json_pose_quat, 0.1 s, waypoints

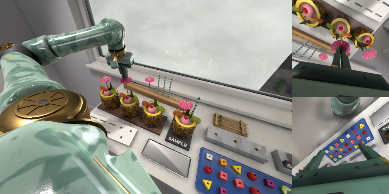R 375 -165 251, 0 1 -100, 0 100 1, 110. L 330 517 266, 18 13 -98, -60 80 -1, 5. Base. Head 52 42. Camera 108 66 569, 46 58 -68, 78 -62 0
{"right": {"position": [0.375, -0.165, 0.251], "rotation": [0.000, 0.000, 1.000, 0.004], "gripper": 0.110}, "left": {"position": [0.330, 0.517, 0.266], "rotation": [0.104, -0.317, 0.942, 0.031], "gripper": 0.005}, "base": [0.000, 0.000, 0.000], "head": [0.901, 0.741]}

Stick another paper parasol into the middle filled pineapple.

{"right": {"position": [0.376, -0.164, 0.251], "rotation": [0.000, 0.000, 1.000, 0.000]}, "left": {"position": [0.330, 0.518, 0.255], "rotation": [0.106, -0.317, 0.942, 0.029], "gripper": 0.000}, "head": [0.899, 0.741]}
